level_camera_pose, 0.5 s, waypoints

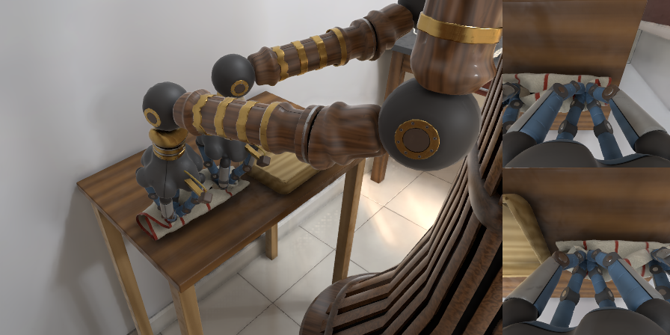R -86 618 773, -14 98 15, -99 -14 2, 3, tips 0 -12 181, 13 1 182, 1 10 183, -9 -1 183. L -194 620 670, -14 98 15, -4 15 -99, 1, tips 0 11 181, 14 -1 180, 2 -10 183, -9 -1 183. Base. Camera 679, -2 61 79, 100 4 0
R479655443486598515401486502003t500500500i500500500m500500500r500500500 L452655418486598515496515401001t500500500i500500500m500500500r500500500 B500500500

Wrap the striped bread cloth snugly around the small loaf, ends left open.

R476654446486598515401485502000t500508496i490499495m499487494r512500495 L449655420486598515496515401000t500491496i491501495m499513494r514500494
